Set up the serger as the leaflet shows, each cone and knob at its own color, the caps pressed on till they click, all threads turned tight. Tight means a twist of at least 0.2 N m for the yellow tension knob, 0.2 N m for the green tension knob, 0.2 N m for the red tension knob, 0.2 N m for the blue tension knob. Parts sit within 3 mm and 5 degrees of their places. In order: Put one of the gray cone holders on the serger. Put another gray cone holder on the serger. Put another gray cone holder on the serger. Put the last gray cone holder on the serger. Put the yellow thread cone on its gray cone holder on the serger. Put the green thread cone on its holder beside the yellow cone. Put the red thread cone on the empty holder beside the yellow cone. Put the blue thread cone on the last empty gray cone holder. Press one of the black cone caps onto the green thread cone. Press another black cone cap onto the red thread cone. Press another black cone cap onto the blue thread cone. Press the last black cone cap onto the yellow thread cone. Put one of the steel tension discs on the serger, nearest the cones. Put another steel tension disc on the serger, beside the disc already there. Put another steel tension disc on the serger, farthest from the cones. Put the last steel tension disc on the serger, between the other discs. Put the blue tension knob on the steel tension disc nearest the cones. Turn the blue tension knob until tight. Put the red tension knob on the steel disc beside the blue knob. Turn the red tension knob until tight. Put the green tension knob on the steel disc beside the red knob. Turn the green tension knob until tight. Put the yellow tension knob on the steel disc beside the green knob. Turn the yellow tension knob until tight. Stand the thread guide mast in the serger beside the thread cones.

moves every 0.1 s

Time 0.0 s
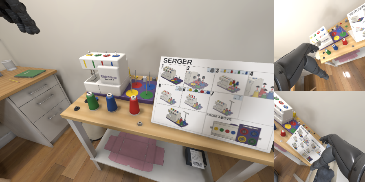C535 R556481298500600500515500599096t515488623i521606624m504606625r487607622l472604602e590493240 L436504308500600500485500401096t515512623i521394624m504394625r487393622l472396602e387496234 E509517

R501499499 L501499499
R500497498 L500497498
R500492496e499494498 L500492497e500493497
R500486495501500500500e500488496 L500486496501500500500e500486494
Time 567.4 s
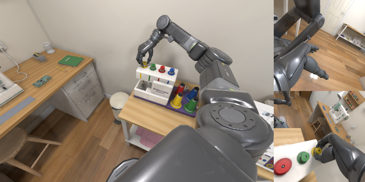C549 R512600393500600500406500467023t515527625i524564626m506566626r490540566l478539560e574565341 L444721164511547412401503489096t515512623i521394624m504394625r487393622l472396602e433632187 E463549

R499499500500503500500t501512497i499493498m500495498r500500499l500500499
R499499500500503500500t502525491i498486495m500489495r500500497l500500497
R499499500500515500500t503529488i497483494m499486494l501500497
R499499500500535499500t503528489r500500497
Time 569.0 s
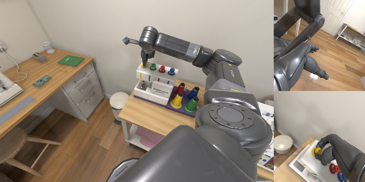C549 R512600392499600501518499598019t515530624i524563626m506564625r490542556l478542551e581564338 L444721164511547412401503489096t515512623i521394624m504394625r487393622l472396602e433632187 E463549

hold
hold
R500499499500499500500t502519493i498488496m499491496r500501500
R500499499500497500500t501508498i499495499m500496499
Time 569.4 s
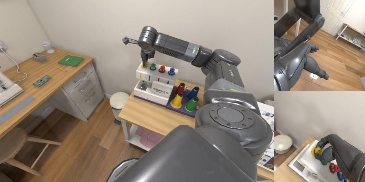C549 R512600392500600501518499598019t515530624i524563626m506564625r490543556l478542551e580564338 L444721164511547412401503489096t515512623i521394624m504394625r487393622l472396602e433632187 E463549

Rt500499500i500501500m500501500r500499500
R500499499499493500500t500499500i500501500r500499500
R500499499499475500500t500499500i500502500m500502500
R500499499499455500500t500498500i499502500m500502500
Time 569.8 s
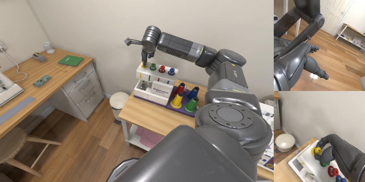C549 R512600392500600500497500600024t515528624i524566626m506566626r490542556l478542551e583563337 L444721164511547412401503489096t515512623i521394624m504394625r487393622l472396602e433632187 E463549

R500499499500446500500t500496500i499504500m500504500
R500499500500446501500t500495500i499506499m500505500r500498503l500498504
R499499500500448501500t500497500m500503500r500499506l500499503
R499498501500449501500i500501499m500501500r500499505l501498506
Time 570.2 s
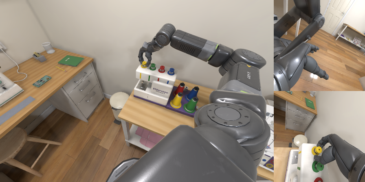C549 R512600392501600499432501573033t515523624i523572625m506571626r490540561l478540554e592560331 L443721164511547412401502489096t515512623i521394624m504394625r487393622l472396602e433632187 E463549

R498498502501451501500
R498499502500450501500r500500502l501499504
R498499502500449500500i500499500r500500502l500500502e477507516
R498499501500446500500r500500502
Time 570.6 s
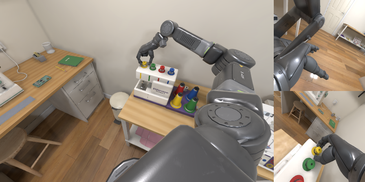C549 R513600393501600500401501515033t515523624i523571625m506571626r490540564l479539559e587562334 L444721164511547412401503489096t515512623i521394624m504394625r487393622l472396602e433632187 E463549

R498499501500444500500r500500502l500500501
R498500500500458501500r500500502
R498499500500479501500
hold
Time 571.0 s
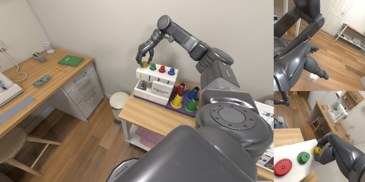C549 R513600393499600499405499468033t515523624i523570625m506571626r490540566l479539560e575565341 L444721164511547412401503489096t515512623i521394624m504394625r487393622l472396602e433632186 E463549

hold
hold
hold
R498500500501501499500t500502500i500499500m500498500
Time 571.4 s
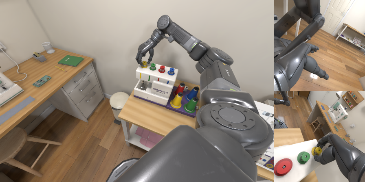C549 R512600393499600500405499469032t515523624i523570625m506571626r490540566l479539560e575565341 L444721164511547412401503489096t515512623i521394624m504394625r487393622l472396602e433632187 E463549

R498500500501502499500t500505500i500494500m500494500
R498499500500503499500i500496500
R498499500500503500500t500504500i500496500m500494500
R499499500500503500500t500504500i500501500m500499499
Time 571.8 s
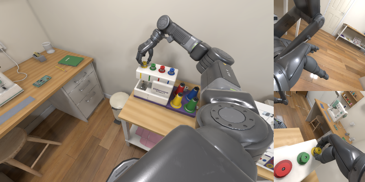C549 R512600393500600500404500472023t515528624i524566625m506565626r490540566l479539560e576564341 L444721164511547412401503489096t515512623i521394624m504394625r487393622l472396602e433632187 E463549

R499499499500506500500t499500500i501500500m500499499
R499500499500522500500t501516495i499492498m500491496r500500499l500500499
R499500499500540500500t503531487i498484495m499483493r500500497l501500497
R500499499500550500500t506541479i497479492m499479490
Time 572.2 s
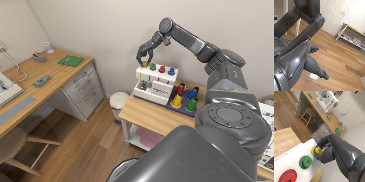C549 R512600393501600500400501507019t514531624i524565625m506564625r490540564l479539558e583564337 L444721164511547412401503489096t515512623i521394624m504394625r487393622l472396602e433632187 E463549

R499499499500552500500t506537482i497481493m499480491r500500497l501501497
R499499499500551500500t506537482i497480493r500500497l501500497
R498499499501549500500t507539480i496480492m497478489
R498499499501545501500t508537482i496481493m497479490r500500497l500500498
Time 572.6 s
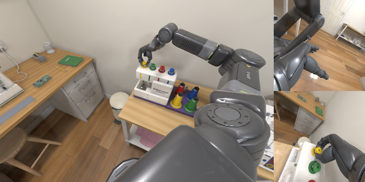C549 R512600392501600500427500568016t512532623i524564625m502561624r491540560l480539554e592560331 L444721164511547412401503489096t515512623i521394624m504394625r487393622l472396602e433632187 E463549

R499499500501538501500t508534484i497483494m500481492l500500498
R499498501500532500500t508529488i498485495m504488495r500501497l500500498
R498498501499531500500t506521492i498488496m503491496l500501498e491501507
R498499500499531500500t507522492m501489495
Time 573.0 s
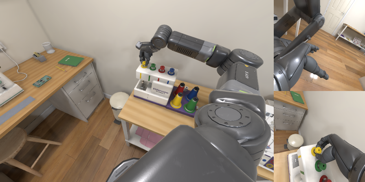C549 R512600392500600500463500593017t512531623i525564625m505563625r491541557l479540552e591561332 L444721164511547412401503489096t515512623i521394624m504394625r487393622l472396602e433632187 E463549

R498499500500530500500r499501499
R498499500500522500500l500501499
R498498500500512500500
Rt509524491i497488496r500501499
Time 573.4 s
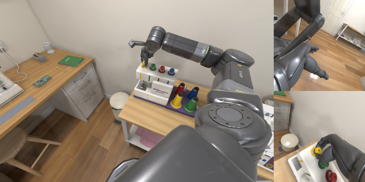C549 R512601392500600500487500599017t511531623i525564625m505563625r490542557l478541551e587562334 L444721164511547412401503489096t515512623i521394624m504394625r487393622l472396602e433632188 E463549

Rt510525491m501487495l500501500
Ri496487496r500502499
Rt511525491
Rt511524491i497488496
Rm499488494
Rt511523492m499489495
R498499500
hold
R498499500500505499500t512523492
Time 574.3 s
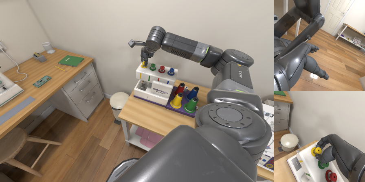C549 R512601393500600500487500599018t512531624i525564625m506563625r490543556l478542551e587562334 L443721164511547412401503489096t515512623i521394624m504394625r487393622l472396602e433632187 E463549

R498499500500518499500
R498499500500526500500
R498499500500520500500t512524491
hold
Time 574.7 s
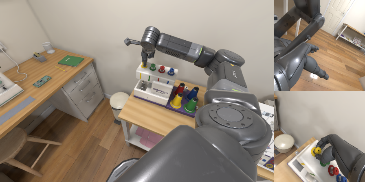C549 R512601392500600500511500599018t512530624i525563625m506563625r490543556l478542551e582564337 L443721164511547412401503489096t515512623i521394624m504394625r487393622l472396602e433632188 E463549

R498499500500503500500
Rt513526490i497487495m499488494
hold
Rm500487494
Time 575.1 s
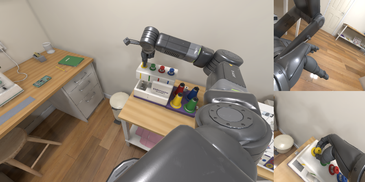C549 R512601393500600500512500599018t512530624i525563625m505563625r490543556l478542551e581564338 L443721164511547412401502489096t515512623i521394624m504394625r487393622l472396602e433632188 E463549

Rt514528488i496486495
Rt514529488m500486494
hold
hold
R498499500500515500500t514529488m499487494
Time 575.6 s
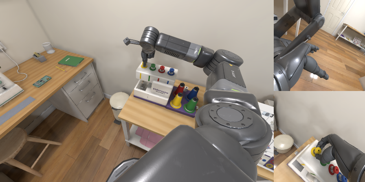C549 R512601393500600500513500599018t513530624i523564625m506562625r490543556l478542551e581564338 L443721164511547412401502489096t515512623i521394624m504394625r487393622l472396602e433632188 E463549

R498499500500527500500
R497499500500525500500
R496499500t514528489m500490496
hold
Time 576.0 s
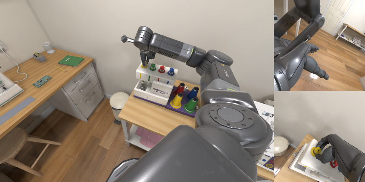C549 R512601392500600500538500593017t512531624i523564625m506561624r490543556l478542551e575566341 L443721164511547412401503489096t515512623i521394624m504394625r487393622l472396602e433632188 E463549

hold
Rt516527489
hold
Rt516525490i498486495m500491496
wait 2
R496499500500502500500t508513496i498493498m500495498
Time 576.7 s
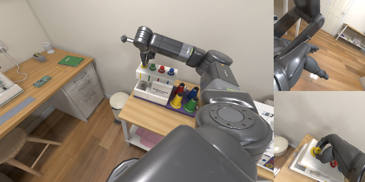C549 R512601392500600500538500593017t512531624i524564625m506561624r490543556l478542551e575566341 L443721164511547412401502489096t515512623i521394624m504394625r487393622l472396602e432632188 E463549

Rt499500500i499500500m499500500
Rt500499500i500501500m500501500
R497499500500500500500t501498500i500501500m500501500
Rt502498500i500502500m500501500
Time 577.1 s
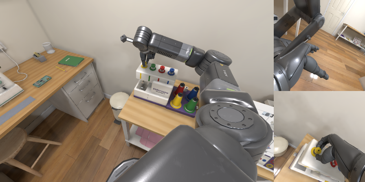C549 R512600392500600501539500592022t511528624i524566625m506564625r490543556l478542551e575566341 L443721164511547412401503489096t515512623i521394624m504394625r487393622l472396602e433632188 E463549

R498498500499501500500t501498500i500502500m500502500
R498490500t502492500i500508500m500509500r500498504l501498502e498494502
R502480501t502493500m501510500r500499503l500499503
R517474501500503499500t502495500i500504500r500498507l501498506
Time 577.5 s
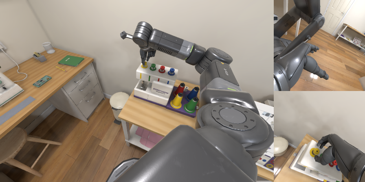C549 R513596392500600500540500592037t513521624i524574625m506573625r490542559l478541553e575564341 L444721164511547412401503489096t515512623i521394624m504394625r487393622l472396602e433632187 E463549

R534475502500508500500t502498500m500502500r500499504l500499504
R548482503500512500500r500500504
R554491504500514500500m500499500r500500502l500500502
R557499504500516499500r500500502
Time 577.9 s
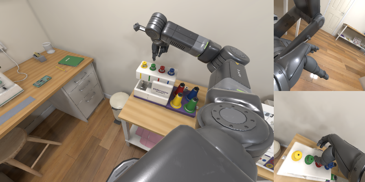C549 R531590394500600500554500584038t515520624i524574625m506574625r490541564l478539558e583561337 L444721164511547412401503489096t515512623i521394624m504394625r487393622l472396602e433632188 E463549

R556502503500517500500r500500502
R556503500500518500500r500500502l500500501
R555503497500519500500r500499501
R555503493500519499500r500499501
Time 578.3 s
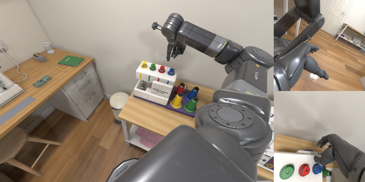C549 R554591393499600500573500568038t515520624i524574625m506573625r490541566l478539559e595557329 L443721164511547412401503489096t515512623i521394624m504394625r487393622l472396602e433632188 E463549

R554503489500519499500l501500501
R553503485500519499500
R551503481500519500500
R550503476500519500500e522484471
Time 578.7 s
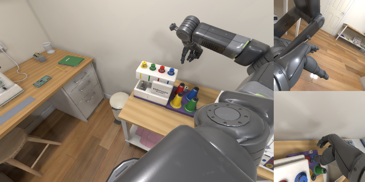C549 R575593387500600500588500547038t515520624i524574625m506573625r490540566l479539560e604551318 L443721164511547412401503489096t515512623i521394624m504394625r487393622l472396602e433632188 E463549

R548503473500518500500
R546503470499517500500
R546503468499516499500
R546503468499515499500
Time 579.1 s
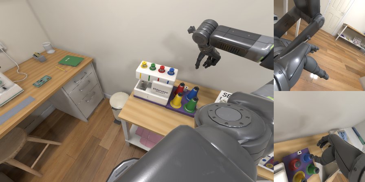C549 R594594375500600500597500526038t515520624i524574625m506573625r490540566l479539560e612544305 L443721164511547412401503489096t515512623i521394624m504394625r487393622l472396602e433632187 E463549

R544503469500514499500
R534502475500510500500
R523501483500506500500
R510500492
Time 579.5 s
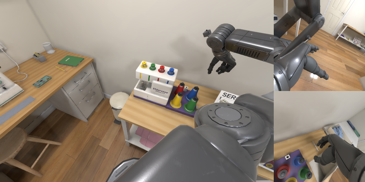C549 R607596366500600501599500513038t515520624i524574625m506573625r490540566l479539560e616538293 L443721165511547412401502489096t515512623i521394624m504394625r487393622l472396602e432632188 E463549

hold
hold
hold
R499499500500501500500
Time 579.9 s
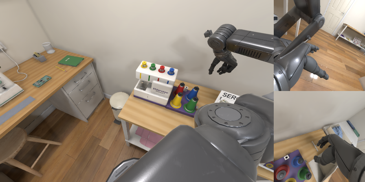C549 R607596366500600500599500513038t515520624i524574625m506573625r490540566l479539560e617537292 L443721165511547412401503489096t515512623i521394624m504394625r487393622l472396602e432632187 E463549

R499499500
hold
B503499495
B513496481
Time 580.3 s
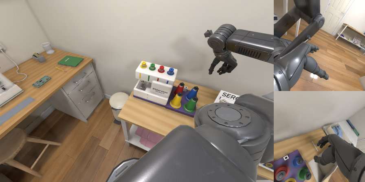C549 R607596366500600500599500513038t515520624i524574625m506573625r490540566l479539560e616538293 L443721165511547412401502489096t515512623i521394624m504394625r487393622l472396602e433632187 E463549

B525492462
B534489450
B535489448
B530491456
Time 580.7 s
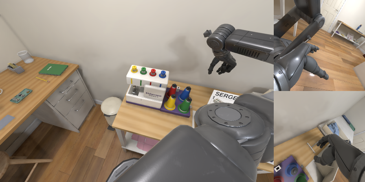C549 R607596366500600500599500513038t515520624i524574625m506573625r490540566l479539560e616538293 L443721165511546412401503489096t515512623i521394624m504394625r487393622l472396602e434632184 E463549

B518494473
hold
hold
hold
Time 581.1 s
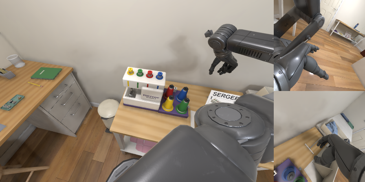C549 R607596365500600500599500512038t515520624i524574625m506573625r490540566l479539560e616537292 L443721164511547412401502489096t515512623i521394624m504394625r487393622l472396602e432632187 E463549

hold
hold
hold
hold
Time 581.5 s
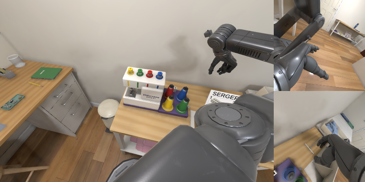C549 R607596366500600500599500512038t515520624i524574625m506573625r490540566l479539560e617538292 L443721165511547412401503489096t515512623i521394624m504394625r487393622l472396602e433632187 E463549

hold
hold
hold
hold
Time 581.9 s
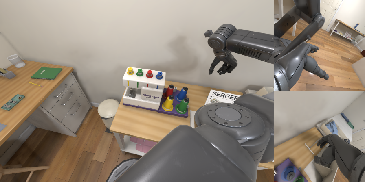C549 R607596366500600500599500512038t515520624i524574625m506573625r490540566l479539560e616538293 L443721165511547412401503489096t515512623i521394624m504394625r487393622l472396602e432632188 E463549

Re499496500
Re497485499
Re494477500
Re493473500
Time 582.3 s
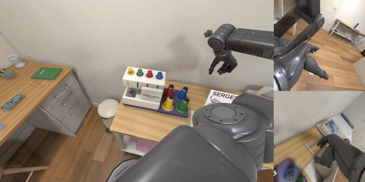C549 R607596366500600500599500512038t515520624i524574625m506573625r490540566l479539560e615533293 L443721165511547412401503489096t515512623i521394624m504394625r487393622l472396602e432632187 E463549

Re491473501
Re490472501
Re488472502
Re487472503
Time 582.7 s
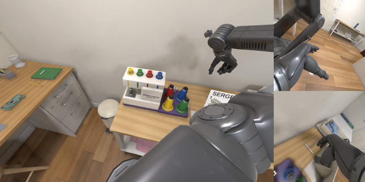C549 R607596366500600500599500512038t515520624i524574625m506573625r490540566l479539560e611522294 L443721165511547412401503489096t515512623i521394624m504394625r487393622l472396602e432632187 E463549

Re485471503
Re483471504
Re480472506
Re478472507
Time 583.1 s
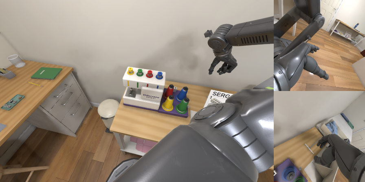C549 R607596366500600500599500512038t515520624i524574625m506573625r490540566l479539560e605511296 L443721165511547412401503489096t515512623i521394624m504394625r487393622l472396602e432632187 E463549

Re477473508
Re479477507
hold
hold
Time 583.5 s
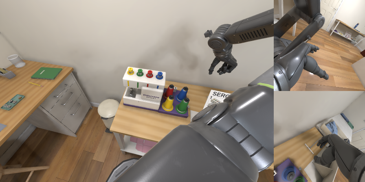C549 R607596366500600500599500512038t515520624i524574625m506573625r490540566l479539560e597503299 L443721165511547412401503489096t515512623i521394624m504394625r487393622l472396602e433632187 E463549

hold
R504504499500503501500
R508510497500508501500
R513518496500513502500
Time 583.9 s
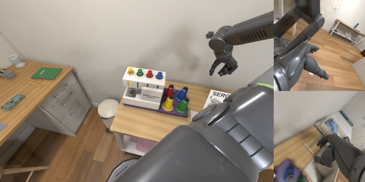C549 R610598365498600501600501506038t515520624i524574625m506573625r490540566l479539560e598504300 L443721165511547412401503489096t515512623i521394624m504394625r487393622l472396602e433632187 E463549

R517521495500518503500
R519523495501520503500
R518521495501520503500
R516520495501520503500
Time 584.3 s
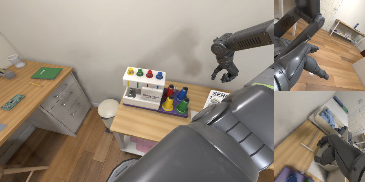C549 R617607363494600503598506480038t515520624i524574625m506573625r490540566l479539560e600510303 L443721165511547412401503489096t515512623i521394624m504394625r487393622l472396602e432632187 E463549

R515518495501520503500
R514518495502520503500
R514517495502521503500
R513517496502521503500
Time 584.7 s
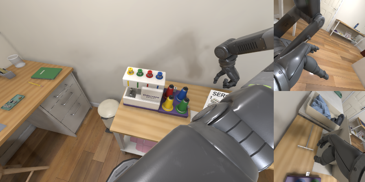C549 R623615361491599507588511454038t515520624i524574625m506573625r490540566l479539560e602516306 L443721165511547412401503489096t515512623i521394624m504394625r487393622l472396602e432632187 E463549

R513516496502521503500
R513516495503520502500
R513516495503520502500
R512516495503520502500
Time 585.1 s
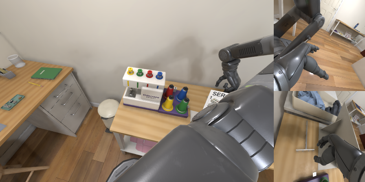C549 R628622360490599513571517432038t515520624i524574625m506573625r490540566l479539560e604522308 L443721165511547412401503489096t515512623i521394624m504394625r487393622l472396602e432632187 E463549

R512516496503520502500
R512516495503520502500
R512516496503520501500
R512516496503521501500
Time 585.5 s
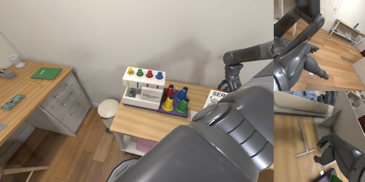C549 R634629358492598520550521416038t515520624i524574625m506573625r490540566l479539560e605528310 L443721165511547412401503489096t515512623i521394624m504394625r487393622l472396602e432632187 E463549

R512517496504521501500
R512518495504520501500
R512518495504520500500
R512519495503520500500
